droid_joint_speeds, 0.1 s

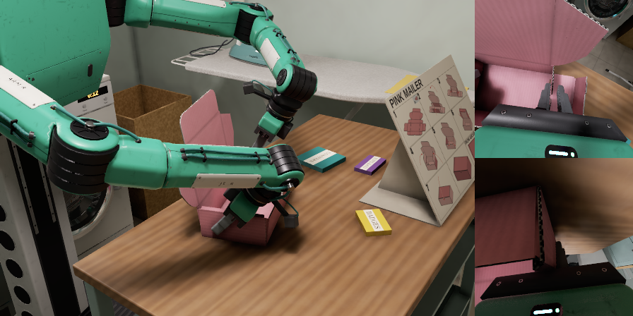R joints 69 8 -95 60 105 -102 -135, 527 -30 33, -65 -9 -75, 14 -99 0, 9. L joints 72 41 -88 93 103 -94 -121, 506 197 102, -49 -10 -87, -14 99 -4, 14. Torso joints 683. Base. Camera 987 -801 633, -42 79 -44, 89 45 -5

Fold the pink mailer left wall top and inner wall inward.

[0.01, 0.00, -0.01, 0.01, -0.01, -0.01, 0.00, 0.93, 0.00, 0.05, 0.02, 0.06, -0.04, 0.07, 0.04, 0.87, 0.000, 0.000, 0.000, 0.00]
